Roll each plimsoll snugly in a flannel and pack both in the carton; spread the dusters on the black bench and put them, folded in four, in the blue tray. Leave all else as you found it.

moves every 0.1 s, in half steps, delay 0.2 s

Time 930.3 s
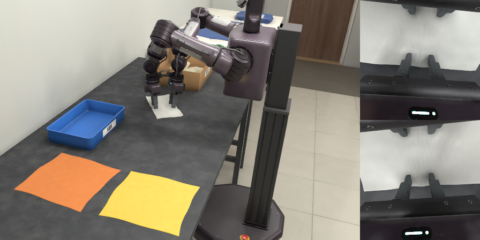C527 R507711704490599497470500595028e538615770 L486711698510599503529500404028e497602633

R502506500500500500490 L502508498500500500490
R502506500500500500490 L502508498500500500490
R502506500500500500496 L502508498500500498495
hold
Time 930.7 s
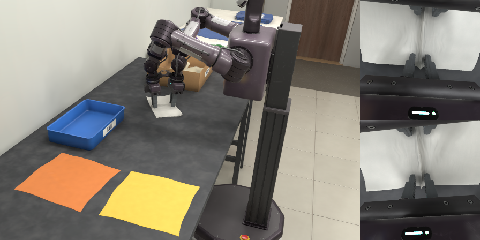C527 R507711704490599497470500596018e538615770 L486711698509600503529500404019e497602633

hold
hold
hold
hold
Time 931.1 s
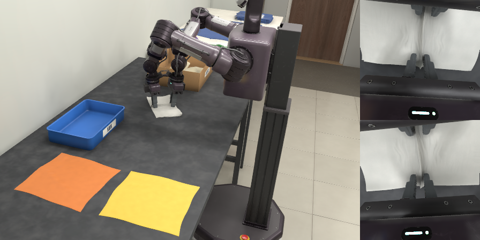C527 R507711704490599497470500596015e538615770 L486711698510599503529500404015e497602633

R502506502500500500493 L502508498500498500493
hold
R502506500500500500497
hold
L504508497500500500497
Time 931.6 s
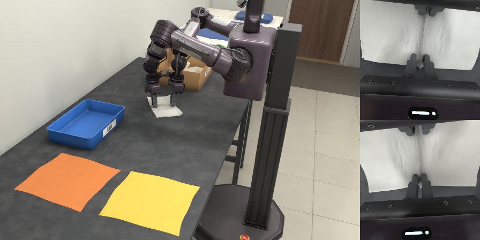C527 R507711704490599497471500596007e538615770 L486711698510599503530500404015e497602633

hold
hold
hold
hold
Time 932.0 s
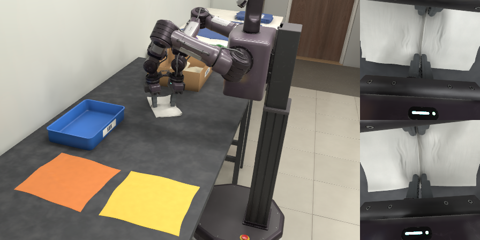C527 R507711704489599497471500596005e538615770 L486711698509600503530500404003e497602633

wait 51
R502498500 L502500498
R502488500 L502490498
R502476500 L502476500
R504466499 L504466499
R504464499 L506464499
R502466500 L502466500
